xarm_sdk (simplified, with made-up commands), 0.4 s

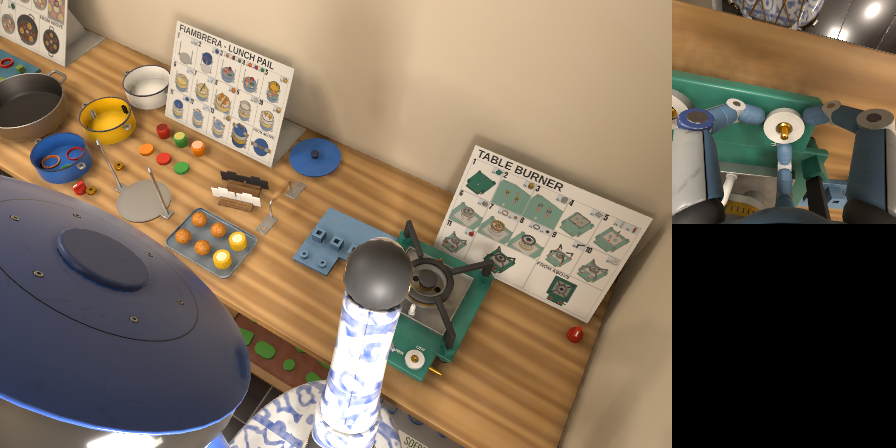R 362 102 899, 0 0 -100, 31 95 0, 46, tips 0 -31 132, 27 16 132, -27 16 132. Base. Camera -126 -104 2079, 49 31 -81, 53 -85 1
arm.set_servo_cartesian([362.3, 101.7, 898.8, 179.8, 0.1, 162.0])
arm.set_gripper_position(276)
arm.move_thumb(0.0, -31.2, 132.0)
arm.move_index(26.5, 15.8, 131.8)
arm.move_middle(-26.6, 16.3, 131.9)
base.move(0.0, 0.0, 0.0)

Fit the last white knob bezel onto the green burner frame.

arm.set_servo_cartesian([361.8, 101.3, 947.2, 179.8, 0.1, 162.0])
arm.set_gripper_position(278)
arm.move_thumb(0.0, -30.8, 132.0)
arm.move_index(26.4, 15.5, 132.0)
arm.move_middle(-27.0, 16.7, 132.0)
base.move(0.1, 0.0, 0.0)
